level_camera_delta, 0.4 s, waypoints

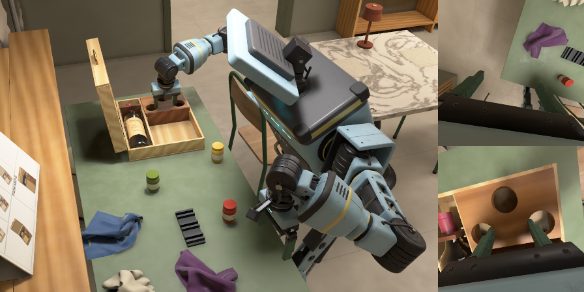R -186 1125 1678, -7 97 22, 95 0 30, 66. L 167 908 786, 0 100 0, -43 0 90, 110. Base. Camera 1192, 2 62 78, 100 -3 0

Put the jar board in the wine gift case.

R500505500500500500490 L500500500 B500500500
